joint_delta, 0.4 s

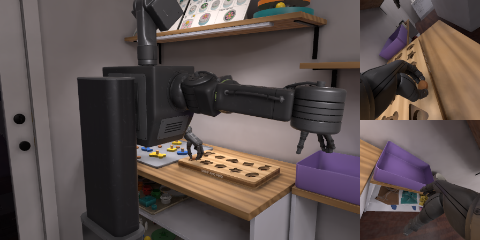R joints 113 97 -116 135 50 -77 74, 402 -399 218, 0 1 -100, 85 -52 0, 81, tips 13 -10 103, 18 89 104, 3 90 105, -11 90 102, -24 88 86. L joints 82 55 -113 109 95 -30 -31, 437 145 68, 0 1 -100, -26 97 1, 19, tips 12 -23 104, 20 -54 105, 5 -56 105, -8 -36 47, -18 -35 43. Torso joints 817. Base. Camera -526 -718 480, 70 69 -18, 70 -71 -1

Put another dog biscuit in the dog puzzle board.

R501502502501502499498500 L497236522352438506683485t500492498i499504499m501504498r500501500l501501501 T499 B500500500
